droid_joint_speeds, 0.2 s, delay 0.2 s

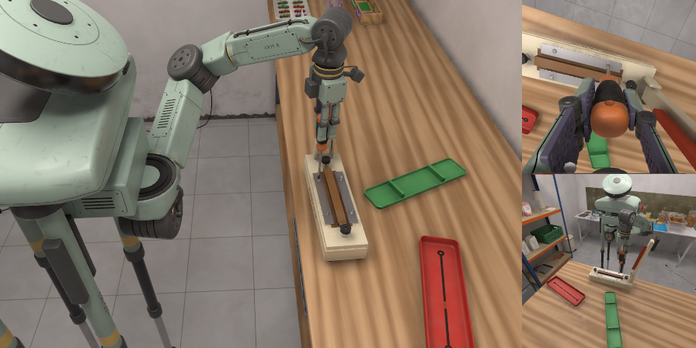R joints -81 112 62 98 -117 -113 135, 612 195 238, 0 1 -100, -29 96 0, 31. Torso joints 603. Base. Camera 438 -662 889, 2 73 -68, 100 -4 -1

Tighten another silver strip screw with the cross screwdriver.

[0.01, 0.03, 0.02, -0.02, -0.02, 0.01, -2.12, 0.82, -0.002, 0.000, 0.000, 0.00]
